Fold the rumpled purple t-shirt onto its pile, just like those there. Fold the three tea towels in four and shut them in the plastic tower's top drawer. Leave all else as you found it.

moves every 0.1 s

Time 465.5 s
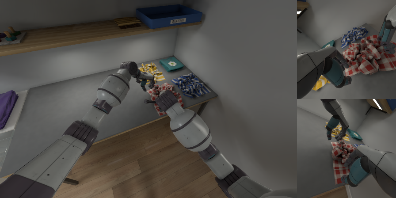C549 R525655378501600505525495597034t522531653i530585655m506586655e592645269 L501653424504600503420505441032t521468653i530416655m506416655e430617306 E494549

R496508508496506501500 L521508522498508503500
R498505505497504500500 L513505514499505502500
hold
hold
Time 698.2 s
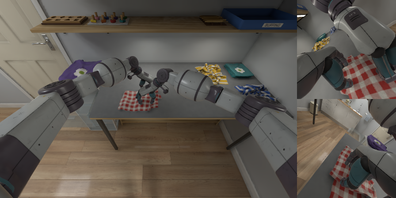C549 R498659392500600500400500502054t521520653i530595655m506595655e607590321 L500658422501600499400501500055t522480653i530405655m506404654e419581332 E500549

R497502500 L497502500
R497501500 L496501500
R497501500 L496501500
R496501500 L497501500
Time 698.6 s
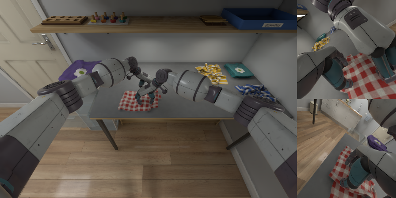C549 R496660392500600500400500502054t521520653i530595655m506595655e606590321 L499658421501600499400501500054t522479653i530405654m506405654e418582331 E500549

R496502500 L497501500
R496502500 L496502500
R496501500 L496502500
R497500500 L497501500
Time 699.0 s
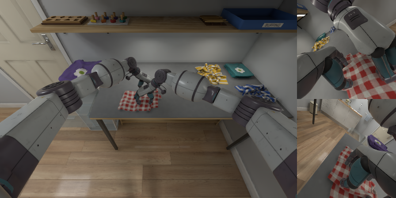C549 R495660392500600500400500502054t521520653i530595655m506595655e604591321 L497659421501600499400501500054t522479653i530405654m506405654e417582331 E500549

R498500500
hold
L500500500
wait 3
L499500500
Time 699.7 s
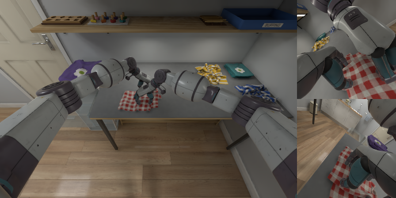C549 R494660392500600500400500502054t521520653i530595655m506595655e604591321 L497659421501600499400501500054t522479653i530405654m506405654e417582331 E500549

R499500500
L499500500
hold
hold
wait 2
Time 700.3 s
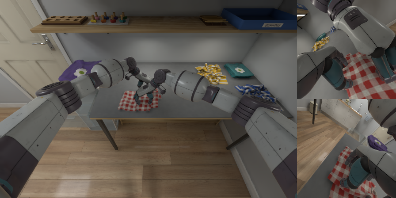C549 R494660392500600500400500502054t521520653i530595655m506595655e604591322 L497659421501600499400501500054t522479653i530405654m506405654e417582331 E500549

R503488499 L494487500
R506475498 L488474499e482485500
R507466499 L485466499e478481500
R507470498500501500500e512484502 L484470497500499500500
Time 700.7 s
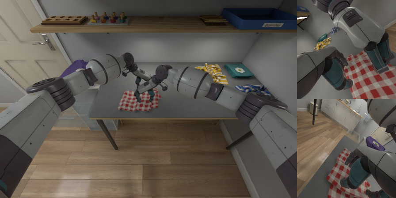C549 R496651391500600501400500502054t521520653i530595655m506595655e607587322 L493650421500600500400500500054t522479653i530405654m506405654e411577331 E500549

R511483498499506500500 L479482495499494500500
R513491499500512501500 L474491494500488500500
R514498497500514501500 L471498492500485499500
R514498497500514501500 L470498490500484499500
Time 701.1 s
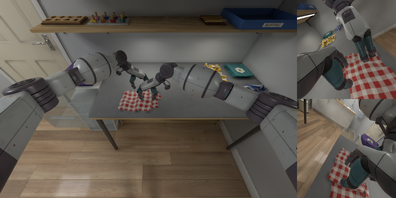C549 R501647390499600500401499516054t521520653i530595655m506595655e615584318 L483645418500600500401500485054t522479653i530405654m506405654e396575325 E500549

R514496498500515501500 L470497490500484499500
R514498497500515501500 L471498490500485499500e464494479
R514498497500515501500 L471498491500485499500e466492479
R514498498501515501500 L470497492500485499500e468492479
